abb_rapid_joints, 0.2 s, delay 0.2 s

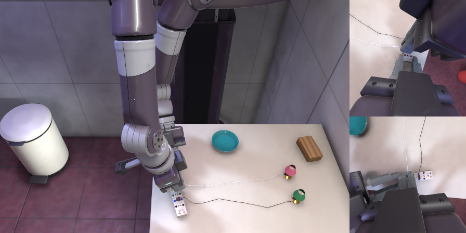R joints -4 74 22 52 30 38 -125, 522 -89 36, -7 30 -95, 97 26 1, 5. L joints -52 90 11 61 82 -45 -23, 490 -104 19, 74 19 -64, 25 -97 1, 24. Torso joints 850. Camera 879 -89 703, -65 -1 -76, -1 100 -1
T_ROB_R: MoveAbsJ [-4.1,74.5,22.3,51.9,29.6,38.1,-125.4], vmax, fine, tool0;
T_ROB_R: g_MoveTo 4.9;
T_ROB_L: MoveAbsJ [-51.9,89.9,11.4,60.5,82.2,-45.3,-23.0], vmax, fine, tool0;
T_ROB_L: g_MoveTo 23.7;
Set_torso [850.4];

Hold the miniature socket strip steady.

T_ROB_R: MoveAbsJ [-4.1,75.8,21.9,50.8,29.4,38.3,-125.2], vmax, fine, tool0;
T_ROB_R: g_MoveTo 0.0;
T_ROB_L: MoveAbsJ [-51.9,89.9,11.4,60.5,82.3,-45.2,-23.1], vmax, fine, tool0;
T_ROB_L: g_MoveTo 0.0;
